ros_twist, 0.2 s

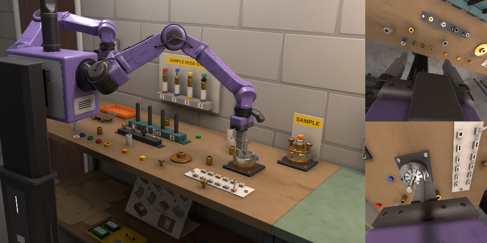R 371 -670 112, 0 0 -100, -99 16 0, 5. L 359 -4 307, 0 0 -100, 0 -100 0, 94. Base. Camera -957 -1215 646, 81 50 -30, 53 -85 2

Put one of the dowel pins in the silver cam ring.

right_twist: {linear: {x: 0.000, y: 0.000, z: -0.017}, angular: {x: 0.00, y: 0.00, z: 0.00}}
right_gripper: {position: 0.000}
left_twist: {linear: {x: 0.000, y: 0.000, z: 0.000}, angular: {x: 0.00, y: 0.00, z: 0.00}}
left_gripper: {position: 0.094}
cmd_vel: {linear: {x: 0.000, y: 0.000}, angular: {z: 0.00}}
